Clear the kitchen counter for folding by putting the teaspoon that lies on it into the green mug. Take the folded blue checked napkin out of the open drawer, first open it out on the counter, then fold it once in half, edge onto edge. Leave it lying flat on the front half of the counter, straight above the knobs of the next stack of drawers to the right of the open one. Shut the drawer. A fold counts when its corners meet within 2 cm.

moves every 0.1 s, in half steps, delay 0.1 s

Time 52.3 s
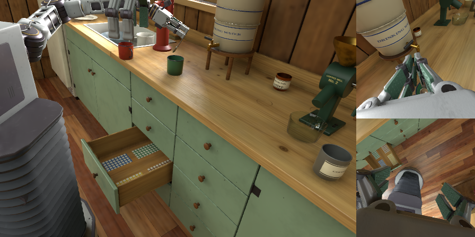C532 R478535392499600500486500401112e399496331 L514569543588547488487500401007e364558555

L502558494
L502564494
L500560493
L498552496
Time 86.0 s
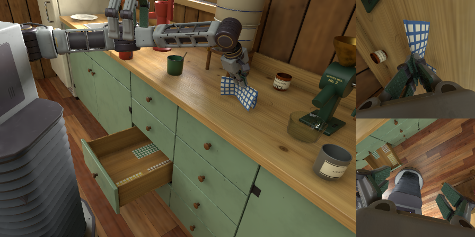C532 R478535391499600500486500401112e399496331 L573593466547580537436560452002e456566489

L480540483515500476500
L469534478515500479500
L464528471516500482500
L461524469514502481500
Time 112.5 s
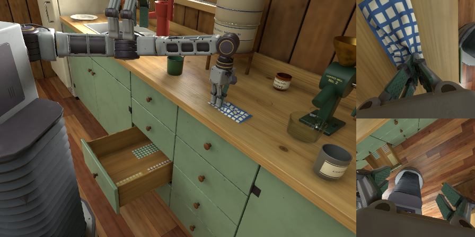C532 R478535392499600500486500401112e399496331 L550615465500600501421500439002e455574494

L469496478
L473496480
L482496487
hold
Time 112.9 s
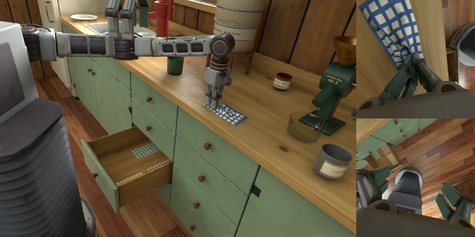C532 R478535392499600500486500401112e399496331 L545615461500600501421500439002e453576499

hold
hold
L497496498500500500512
hold
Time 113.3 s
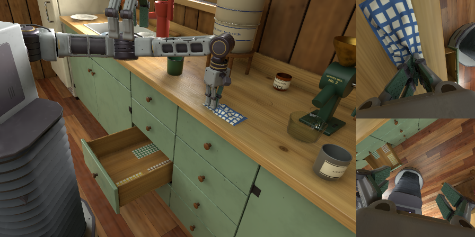C532 R478535392499600500486500401112e399496331 L545615461500600501421500439005e453576498

hold
hold
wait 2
L497478498
L500462497498502499500
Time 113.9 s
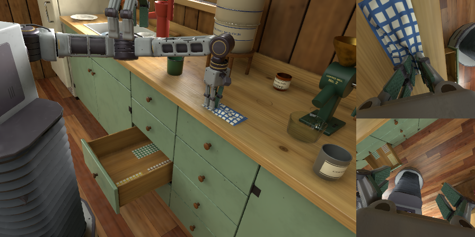C532 R478535392499600500486500401112e399496331 L545615461499600501421500439014e453576498

L510460490
L522472484
L531482478
L531486478
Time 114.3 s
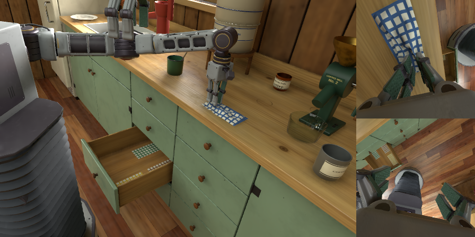C532 R478535392499600500486500401112e399496331 L549608459500600500420499440014e456571490

L518492486
L504494495
hold
hold
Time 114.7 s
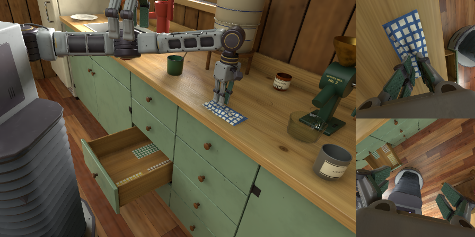C532 R478535392499600500486500401112e399496331 L553607457500600500420500440014e457569485

L505512494500498500540
L514526488
L512532487499500502500
L502528494
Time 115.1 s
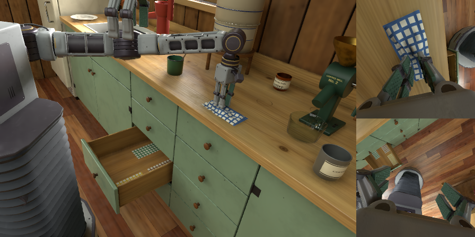C532 R478535392499600500486500401112e399496331 L555611456499600499421499439038e458569478

L496516499
hold
hold
hold
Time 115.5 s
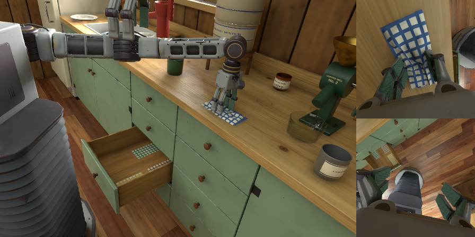C532 R478535392499600500486500401112e399496331 L556614456499600499421499439054e458570479

hold
hold
hold
hold
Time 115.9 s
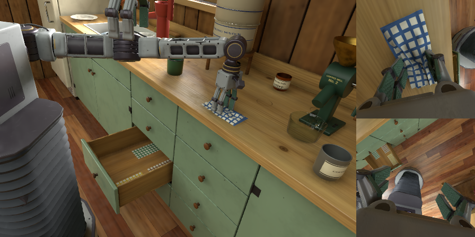C532 R478535392499600500486500401112e399496331 L556614455499600499421499439054e458570478

L491496499
hold
L494496498
hold
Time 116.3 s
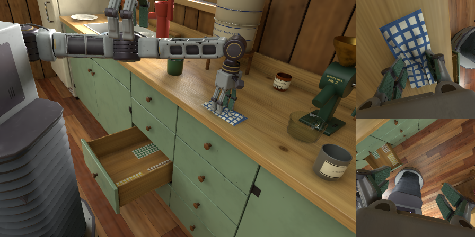C532 R478535392499600500486500401112e399496331 L555614455499600499421499439054e458570479

hold
L494498498
L496500499
L496502499
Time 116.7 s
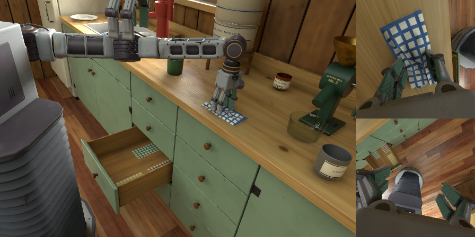C532 R478535392499600500486500401112e399496331 L555615455499600499421499439054e458570479

L494500498
L494500498
L493502500
L494502498
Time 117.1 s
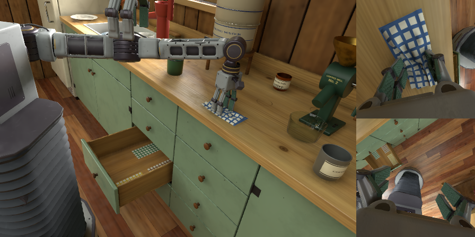C532 R478535392499600500486500401112e399496331 L555615455499600499421499439054e458571479

L496504499
L496496499
hold
hold
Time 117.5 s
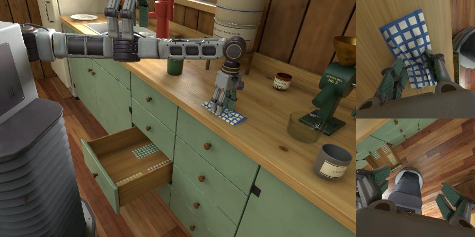C532 R478535392499600500486500401112e399496331 L556615455499600499421499439054e458571479

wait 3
L494498498
L494500498
hold
hold
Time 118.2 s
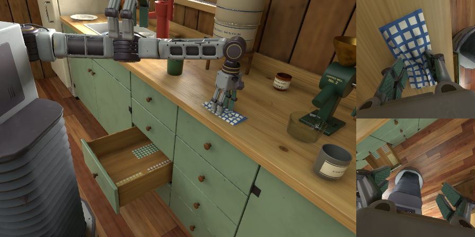C532 R478535392499600500486500401112e399496331 L555615455499600499421499439054e458571479

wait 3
L494500498501500498500
hold
L494500501501500498500
hold
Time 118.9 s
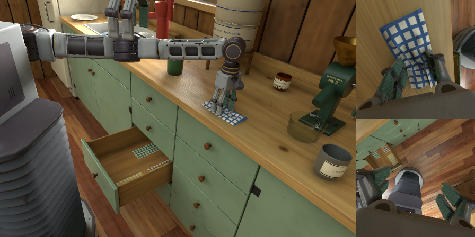C532 R478535392499600500486500401112e399496331 L555615455500600500421500439054e458571481

hold
hold
L496500499
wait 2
L496502499500500500500
hold
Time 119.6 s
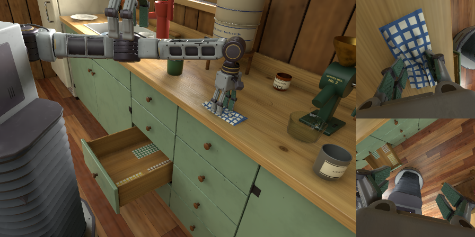C532 R478535392499600500486500401112e399496331 L555615455500600500421500439054e458571480

hold
L496502499500500500500
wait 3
L494504498500500500508
hold
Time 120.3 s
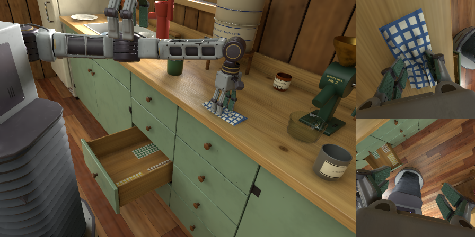C532 R478535392499600500486500401112e399496331 L555615455500600500421500439055e458571480

L496504499
hold
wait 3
L494504501500500500509
hold
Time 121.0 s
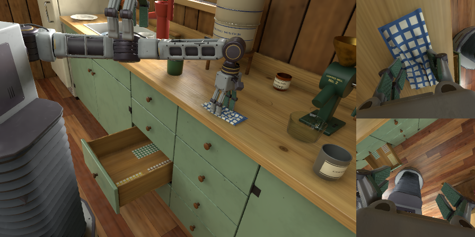C532 R478535392499600500486500401112e399496331 L555616455500600500421500439062e458572480

hold
L496502499
hold
hold
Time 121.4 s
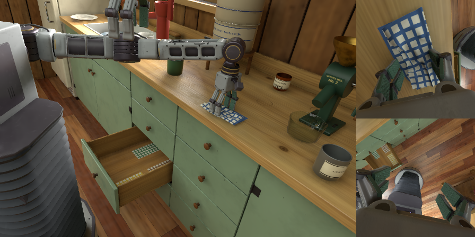C532 R478535392499600500486500401112e399496331 L555616455500600500421500439071e458572480

hold
L496488499
L496476499
L496476499
hold
